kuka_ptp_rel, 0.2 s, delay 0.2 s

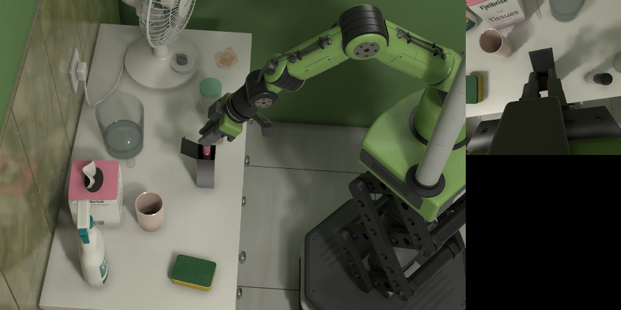R joints -60 46 -8 95 0 7 11, 363 448 189, 38 37 -85, 70 -71 0, 17. Torso joints 264. Camera -458 1161 1661, 41 -40 -82, -66 -75 3

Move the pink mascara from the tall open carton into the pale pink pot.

PTP_REL {A1 -0.07, A2 -3.62, A3 0.05, A4 -3.75, A5 -0.20, A6 6.80, A7 -1.55}
GRIP(12.1)
